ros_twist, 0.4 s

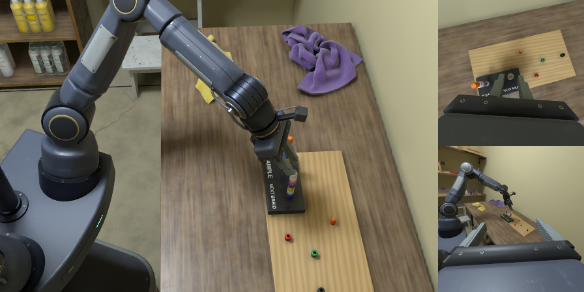R 359 -314 394, 34 93 -14, 92 -29 27, 110. L 595 259 159, 50 5 -86, 8 -100 -1, 29. Base. Camera 691 -465 1176, -21 56 -80, 94 35 0

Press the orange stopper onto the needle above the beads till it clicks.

right_twist: {linear: {x: -0.001, y: 0.000, z: 0.000}, angular: {x: 0.00, y: 0.00, z: 0.00}}
right_gripper: {position: 0.110}
left_twist: {linear: {x: 0.091, y: -0.056, z: 0.018}, angular: {x: 0.05, y: -0.24, z: 0.41}}
left_gripper: {position: 0.029}
cmd_vel: {linear: {x: 0.000, y: 0.000}, angular: {z: 0.000}}
